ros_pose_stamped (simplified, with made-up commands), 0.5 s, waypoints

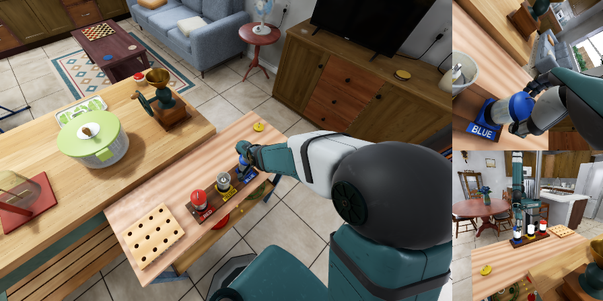R 299 476 139, 21 -2 -98, 21 98 3, 61, tips 15 8 125, 24 85 126, 6 85 125. Base. Head 50 57. Camera -15 227 805, 35 42 -84, 77 -64 0
pose: {position: {x: 0.2994, y: 0.4760, z: 0.1391}, orientation: {x: 0.108, y: 0.989, z: 0.002, w: 0.105}}
gripper: {position: 0.0614}
thumb: {thumb_x: 0.0151, thumb_y: 0.0084, thumb_z: 0.1246}
index: {index_x: 0.0241, index_y: 0.0849, index_z: 0.1257}
middle: {middle_x: 0.0064, middle_y: 0.0846, middle_z: 0.1252}
base: {forward: 0.0000, left: 0.0000, turn_left: 0.000}
head: {pan: 0.872, tilt: 0.995}

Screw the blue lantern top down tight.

pose: {position: {x: 0.2969, y: 0.4753, z: 0.1381}, orientation: {x: -0.095, y: 0.950, z: 0.040, w: 0.294}}
gripper: {position: 0.0506}
thumb: {thumb_x: 0.0152, thumb_y: 0.0149, thumb_z: 0.1246}
index: {index_x: 0.0241, index_y: 0.0809, index_z: 0.1257}
middle: {middle_x: 0.0063, middle_y: 0.0796, middle_z: 0.1252}
base: {forward: -0.0002, left: 0.0000, turn_left: 0.001}
